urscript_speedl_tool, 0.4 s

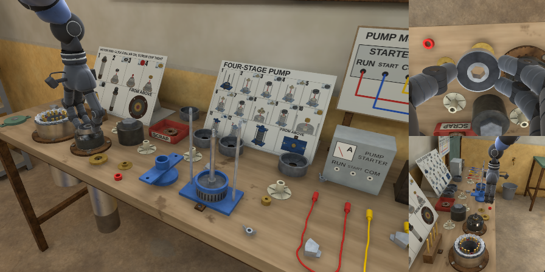R -340 337 692, 1 100 -2, -80 2 59, 48, tips 0 -36 176, 15 35 178, -15 34 178. Camera 486, 1 48 88, 100 -2 0

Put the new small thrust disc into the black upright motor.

speedl(in_tool([-0.095, 0.213, 0.003, -0.01, 0.00, 0.55]), a=5)
rq_move(200)
set_thumb([0.000, 0.000, 0.000])
set_index([0.000, 0.000, 0.000])
set_middle([0.000, 0.000, 0.000])
